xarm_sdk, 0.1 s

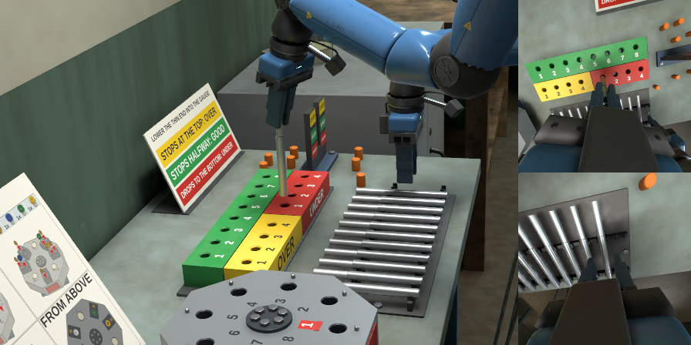R 305 -166 66, 0 0 -100, -10 -100 0, 34. L 518 -66 207, 24 -12 -96, -47 -88 0, 10. Base. Camera 219 1328 681, 22 -90 -37, -98 -21 -8
right.set_servo_cartesian([304.7, -166.1, 65.9, -179.8, -0.1, -5.7])
right.set_gripper_position(308)
left.set_servo_cartesian([518.4, -65.5, 207.2, -179.8, -15.4, -28.4])
left.set_gripper_position(92)
base.move(0.0, 0.0, 0.0)

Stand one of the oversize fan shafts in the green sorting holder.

right.set_servo_cartesian([304.3, -166.1, 56.7, -179.8, -0.2, -5.6])
right.set_gripper_position(227)
left.set_servo_cartesian([518.1, -65.5, 207.9, -179.8, -15.5, -28.4])
left.set_gripper_position(65)
base.move(0.1, 0.0, 0.0)
